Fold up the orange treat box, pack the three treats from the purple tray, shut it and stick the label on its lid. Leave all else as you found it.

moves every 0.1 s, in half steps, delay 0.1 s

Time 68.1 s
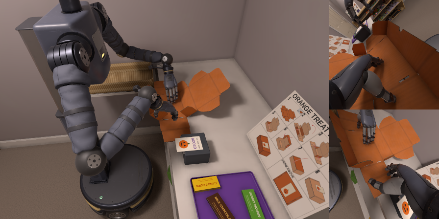C541 R496669424492599493573510567053t565550612i524622615m504614626r486602622l469592607e441632344 L503693501505600498489503599096t515513622i521394624m504392625r488393621l472396602e431642559

Ri501508491m500514489l495516487
Rt491510494m500509491r499508492l498508493 Lm500513502
Rt493504499l499506494 Lm500514502
hold
Rt496502499
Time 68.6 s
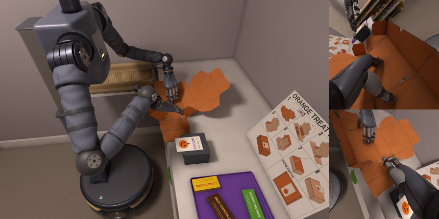C541 R496669424492599493573510567031t559602576i526643597m504652603r482645597l461621588e441632344 L503693501505600498489503599096t515513622i521394624m504392625r488393621l472396602e431642559

hold
Lm500514502
Lm500515502
hold
hold
hold
hold
Lm500516502
Lm500516503
hold
hold
hold
Lm501517502
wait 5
Lt502495501
hold
hold
Lm500514502
hold
hold
Lm500513502
hold
hold
Lt501495501
hold
Lm500512502
hold
R499504499
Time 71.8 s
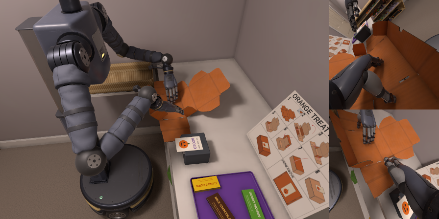C541 R496669424492599493573510567030t555604575i526643597m504653602r482645597l461623585e441632344 L503693501505600497489503599096t515513622i521394624m504395625r488393621l472396602e431642559

R469526487508498503500
R435548476520496504500 Lm500511502
R415560469524494503500
R414562471525494504500
R420566481524496505500
